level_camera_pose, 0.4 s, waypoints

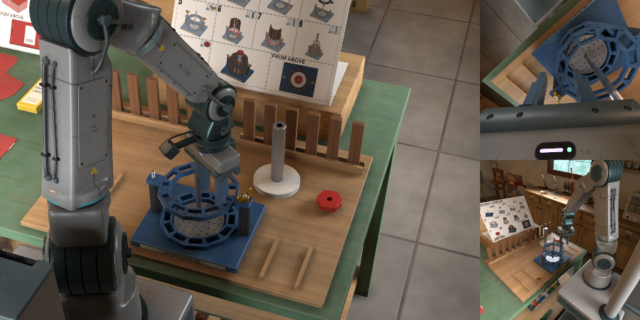R -45 1005 1060, 0 100 0, -62 -1 79, 40. Base. Camera 1186, 0 66 75, 100 -1 0
R489751515500600500438499579040 B500500500

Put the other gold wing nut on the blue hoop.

R467753514498600497403499526040
